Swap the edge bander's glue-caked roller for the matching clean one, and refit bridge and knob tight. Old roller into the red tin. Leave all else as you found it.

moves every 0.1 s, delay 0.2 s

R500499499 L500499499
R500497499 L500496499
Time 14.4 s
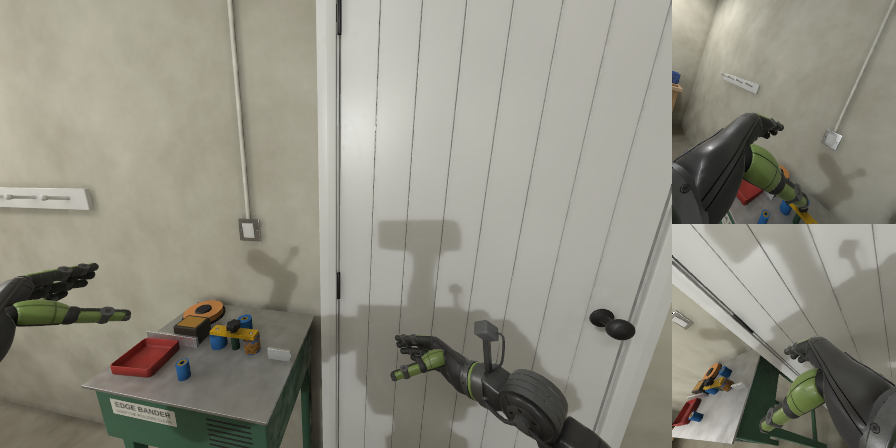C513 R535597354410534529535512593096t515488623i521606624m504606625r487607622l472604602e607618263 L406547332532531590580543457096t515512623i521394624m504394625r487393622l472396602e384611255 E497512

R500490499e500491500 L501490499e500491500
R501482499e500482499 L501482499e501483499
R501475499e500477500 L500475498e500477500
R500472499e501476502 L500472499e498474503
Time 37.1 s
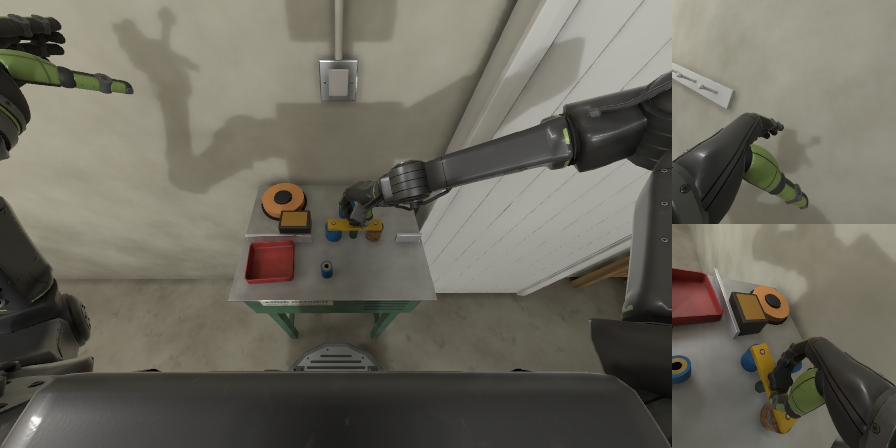C555 R513618339500600500444500583046t515517624i524578625m506578625r490542557l478541553e591533303 L413531342538531587577543452096t515512623i521394624m504394625r487393622l472396602e387595266 E500554

R499499500501554499500t500501500l500500503e459509519
R500499500500555499500r500500502l500500502
R500499500500555499500r500500502
R500499500501555499500
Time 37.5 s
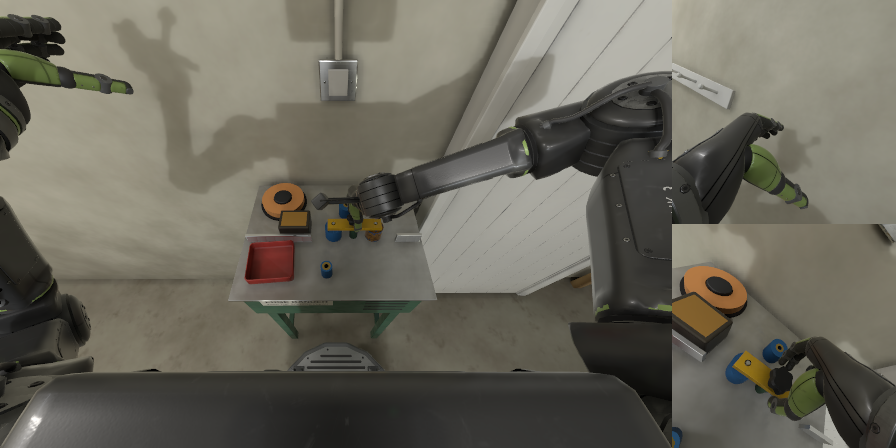C555 R512619340500600500514500599049t515515624i524579625m507578625r490540564l478540557e576538311 L413531342538531587577542452096t515512623i521394624m504394625r487393622l472396602e387595266 E500554

R500499499501555499500l501500501e457511508
R500499499500556500500
R501499500500555500500e467513503
R502500500500555499500l500499501e469507501
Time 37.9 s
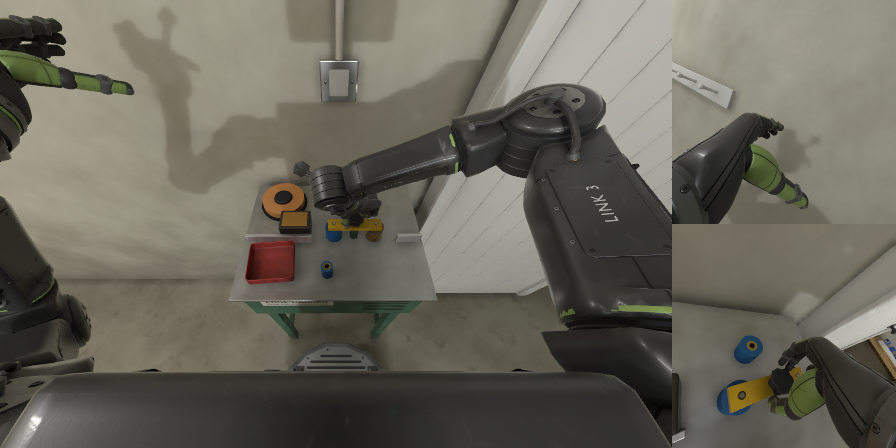C555 R512619340500600500582500557048t515515624i524578625m507578625r490540566l479540559e560544314 L413531342538531587577542452096t515512623i521394624m504394625r487393622l472396602e387596266 E500554

R501499500500555500500e476503499
R501498500501555500500
R502499499501554500500e491512500
R502498499500554500500e495508500
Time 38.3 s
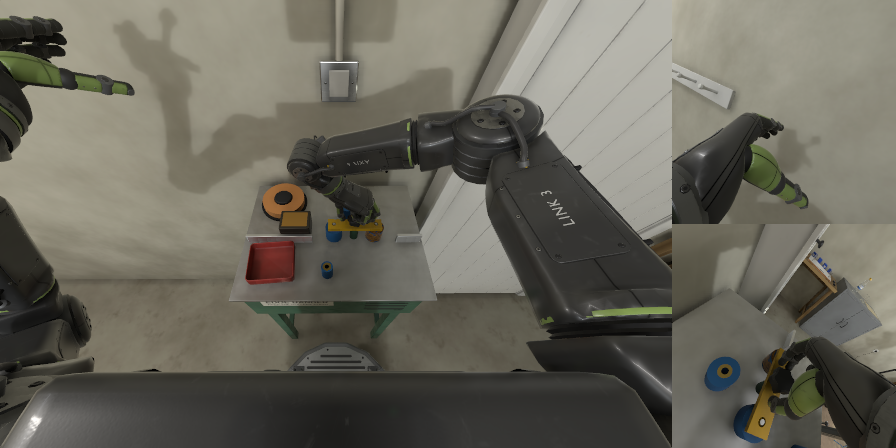C555 R513618340500600500594500466048t515515624i524578625m507578625r490540566l479539560e550546314 L413530342538531587577542452096t515512623i521394624m504394625r487393622l472396602e387595267 E500554

R503499500500554500500
R503500500501555500500
R503500499501555500500
R502499498501554500500
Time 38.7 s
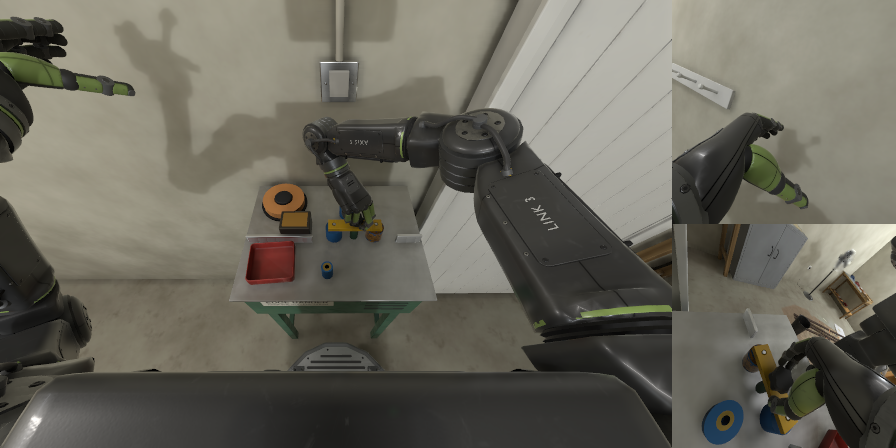C555 R513619340500600500549500413048t515515624i524578625m507578625r490540566l479539560e552552314 L413532342538531587577542452096t515512623i521394624m504394625r487393622l472396602e387596266 E500554

R502499497501555500500
R502499497500555500500
R502499497500555501500
R501499497501555501500
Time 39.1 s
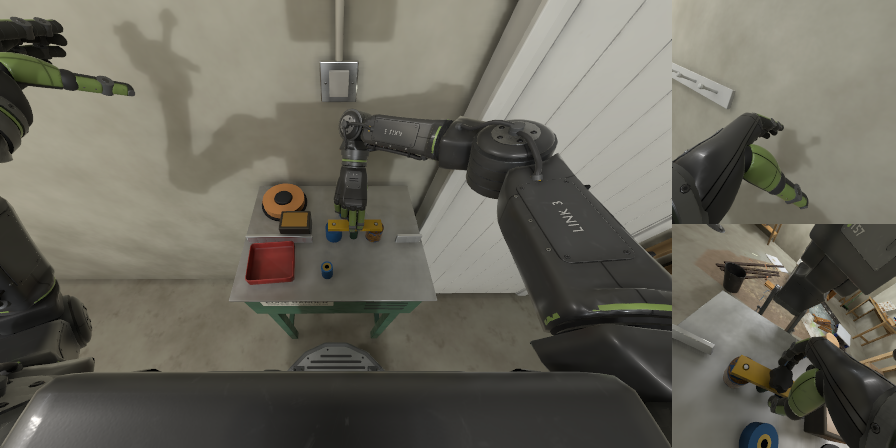C555 R513619340501600500468501405048t515515624i524578625m507578626r490540566l479539560e570553313 L413531342538531587577543452096t515512623i521394624m504394625r487393622l472396602e387596266 E500554

R501499497501555500500
R501499497501551500500
R501498497501532501500
R500498498
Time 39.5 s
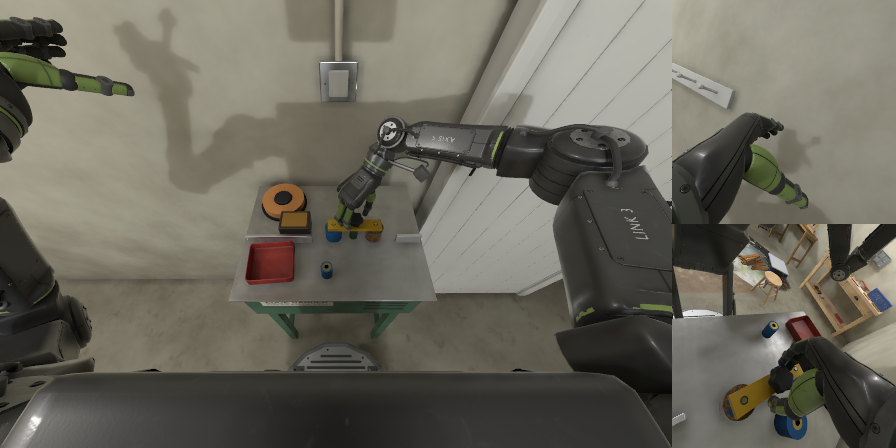C555 R513619340501600499409500459048t515515624i524578625m507578626r490540566l479539560e590550306 L413531342538531587577543452096t515512623i521394624m504394625r487393622l472396602e387596266 E500554

R500499499500501500500
R500500499500500500500
hold
hold
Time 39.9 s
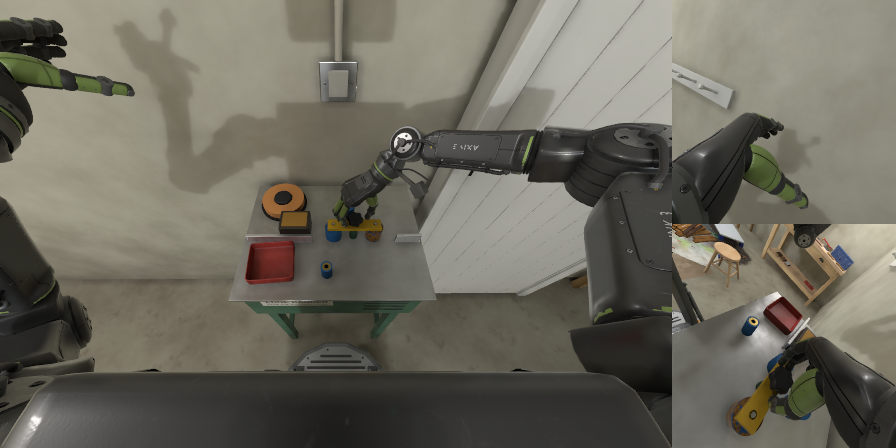C555 R513619340500600500403500477048t515515624i524578625m507578626r490540566l479539560e593549305 L413531342538531587577542452096t515512623i521394624m504394625r487393622l472396602e387596266 E500554

hold
hold
R501499500500499500500t500512500i500488500m500488500
hold
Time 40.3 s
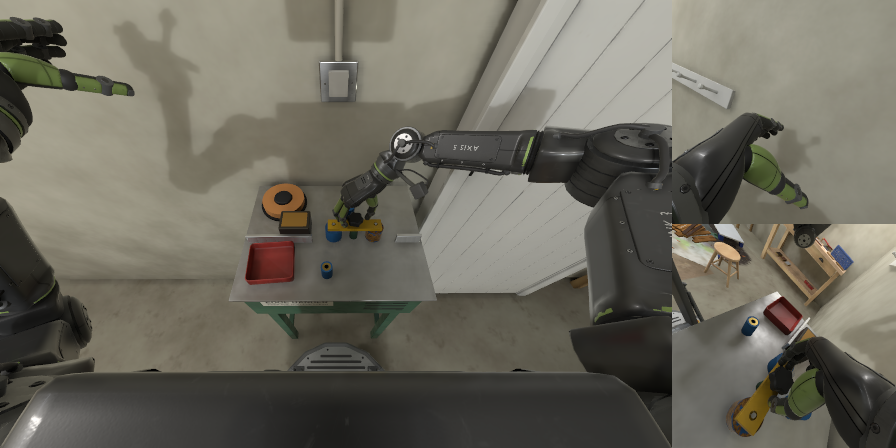C555 R513619340500600500403500477048t515515624i524578625m507578626r490540566l479539560e593549305 L413531342538531587577542452096t515512623i521394624m504394625r487393622l472396602e387596266 E500554

R500499499500499500500t500508500i500493500m500496500
R501499499500498500500t501509498i499498499m499496498r500500499l500500499
Rt502526492i498491497m499489495r500500497l501500497
R501499499500497500500t503530490i498487496m499486494
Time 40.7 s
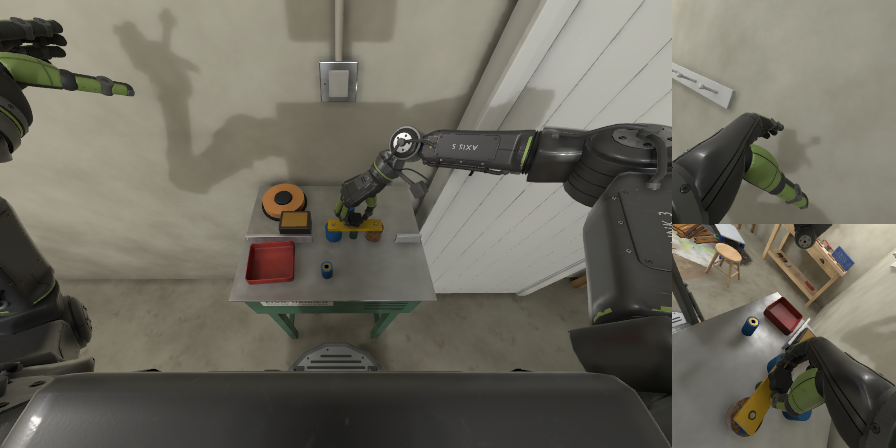C555 R513619340500600500403500475035t515521625i524571626m507572626r490540566l479539560e592549305 L413531342538531587577542452096t515512623i521394624m504394625r487393622l472396602e387596266 E500554

R501498499501489500500t502527491i498488497m500487495r500500497l501501497
R500498500501478500500t502529490i498484496m500483494r500500497l501500497
R500498500500463500500r500500497
R500498501500451500500t501530490i498483496m500482494r500500497l500500498
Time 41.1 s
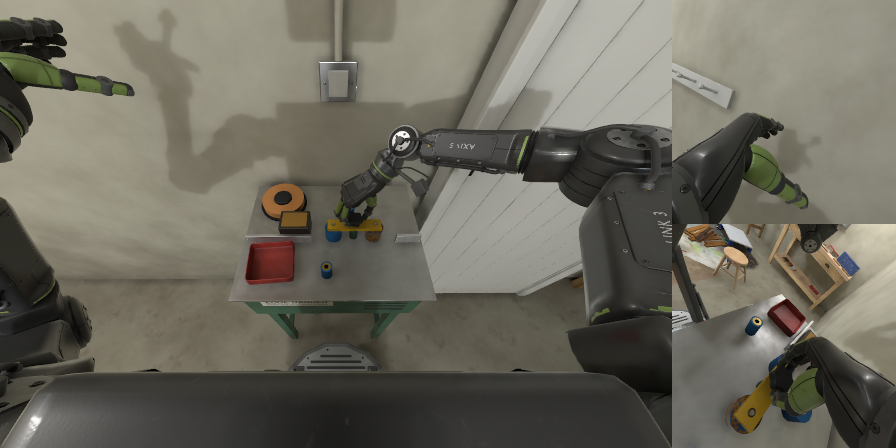C555 R513619340500600500407500464032t516524624i524571625m506572625r490540563l479539556e589551307 L413531342538531587577543452096t515512623i521394624m504394625r487393622l472396602e387596266 E500554

R500498501500446500500t502534487i498481495m500480493r500500497l500500498
R500498501500444500500t502538484i497479494m499479492l500501498
R500498501500444500500t502539483i497479493m499478491r500501498l500501498
R500498501500445500500t502538484
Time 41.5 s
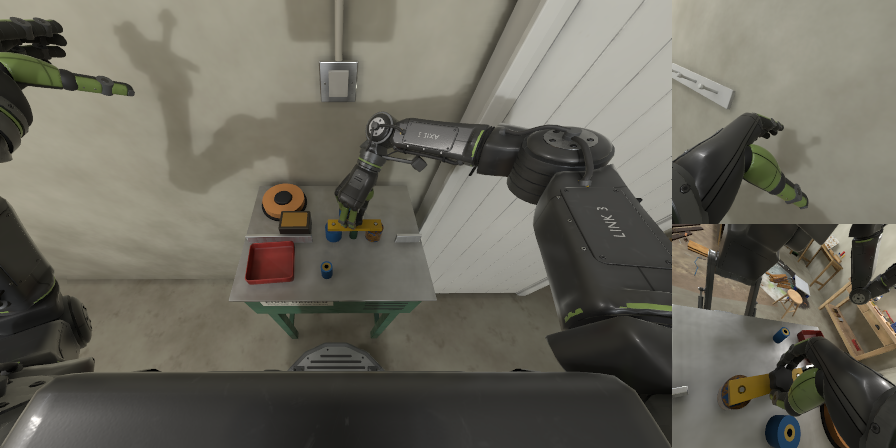C555 R513619340500600500464500407031t516525624i524570625m507571626r491540559l479539553e569554313 L413531342538531587577542452096t515512623i521394624m504394625r487393622l472396602e387596266 E500554

R500498500500444500500t502536485i497480494m500479491r499501499l500501499
R500497500501444499500e466489501
R500497500501445499500t502534487i498481495m499480492r499501499l500501499
R500497500500444500500t502532488i498482495
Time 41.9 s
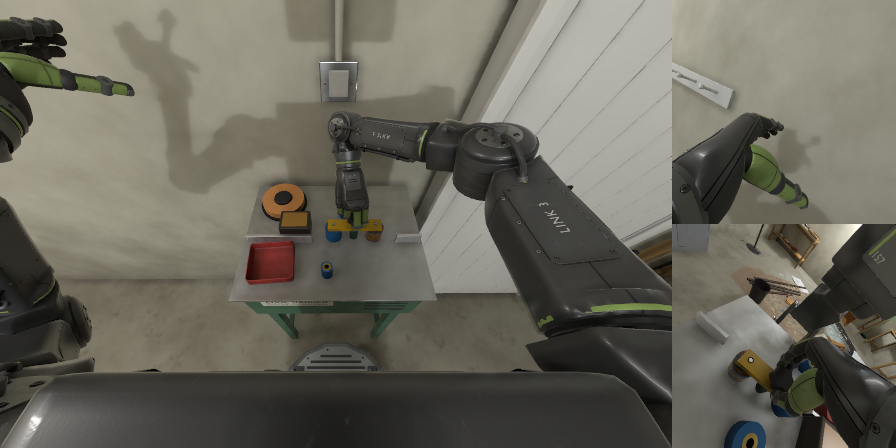C555 R513619340499600500535500406031t515525624i524570625m506571626r490541557l479541552e552552314 L413531342538531587577543452096t515512623i521394624m504394625r487393622l472396602e387596266 E500554

R500497500500444500500i498483495m499481493r500501499
R501498500501444500500t502530489i497484495m500482493r500502499
R501498499501444500500t502529490
R501498499500444500500i498485496m500483494
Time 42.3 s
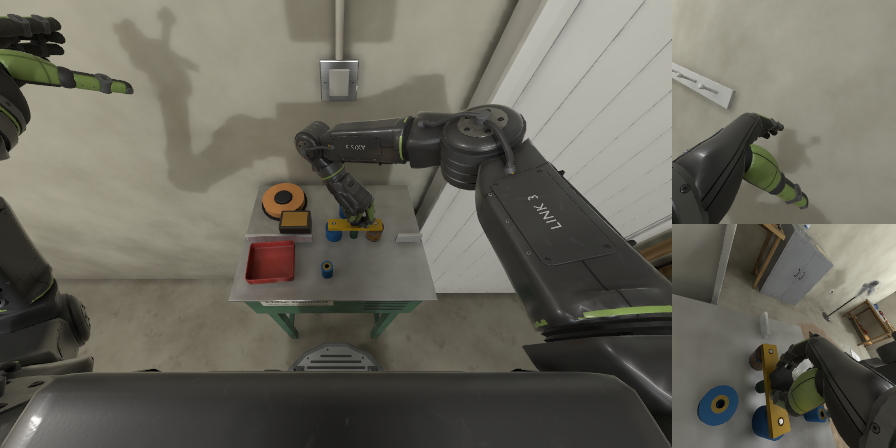C555 R512619340500600500596500472031t514525624i524570625m505571626r490542556l478542551e550545314 L413531342538531587577543452096t515512623i521394624m504394625r487393622l472396602e387595266 E500554

R501498499500445500500t503529490e517476497
R502498499500445500500
R502498499500445500500e532486496
R502498499500445500500e541496496
